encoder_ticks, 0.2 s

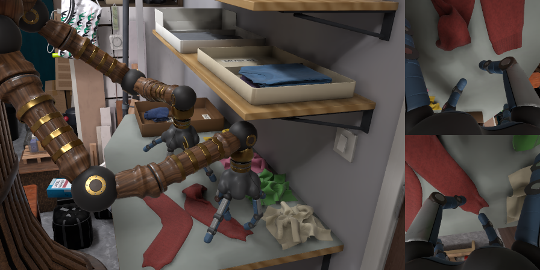R joints 53 44 -67 87 40 -103 70, 709 -374 845, 1 -1 -100, 62 -79 2, 49, tips 0 -34 179, 146 0 158, 0 34 179, -146 0 158. L joints 11 52 -78 93 51 -110 122, 573 -77 881, -4 15 -99, -68 -73 -8, 50, tips 0 35 179, 146 0 157, 0 -35 179, -146 0 157. Torso joints 401. Camera 379 -1275 1552, 21 89 -41, 98 -22 3
2647,2545,1283,3041,2500,876,2846,49,0,-34,179,146,0,158,0,34,179,-146,0,158,2173,2635,1157,3110,2630,796,3434,50,0,35,179,146,0,157,0,-35,179,-146,0,157,401

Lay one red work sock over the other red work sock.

2635,2547,1295,3024,2506,878,2863,49,0,-34,179,146,0,158,0,34,179,-146,0,158,2182,2615,1199,3090,2662,801,3475,50,0,35,179,146,0,158,0,-35,179,-145,0,158,400
